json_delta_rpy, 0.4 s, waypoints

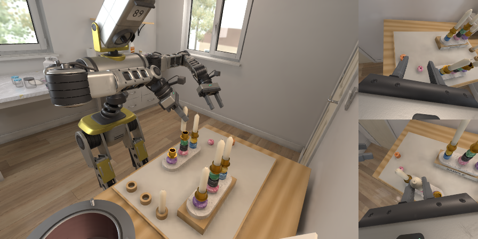R 406 69 1038, 52 42 -75, 63 -78 0, 20. L 422 303 1021, 74 -27 -61, -34 -94 0, 50. Base. Camera 782 -468 1372, -53 70 -47, 77 63 7

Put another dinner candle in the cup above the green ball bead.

{"right": {"position": {"x": 7.8, "y": 6.0, "z": -12.9}, "rotation": {"roll": 0.2, "pitch": -0.2, "yaw": 0.0}, "grip": 0.00}, "left": {"position": {"x": -0.1, "y": -0.2, "z": 0.1}}}
